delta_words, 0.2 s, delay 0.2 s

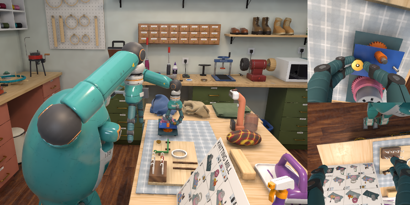R -59 322 741, 0 100 0, 9 0 100, 126, tips 0 -75 146, 12 74 147, -12 74 147. L 134 582 1426, 1 100 -1, -100 1 -8, 15, tips 0 16 144, 12 -16 146, -12 -16 146. Base. Camera 1540, 0 30 95, 100 -1 0

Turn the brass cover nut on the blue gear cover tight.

R right 0 L up 4 near 1 ccw 17 open 4t500502500i500498500m500498500 B500500500
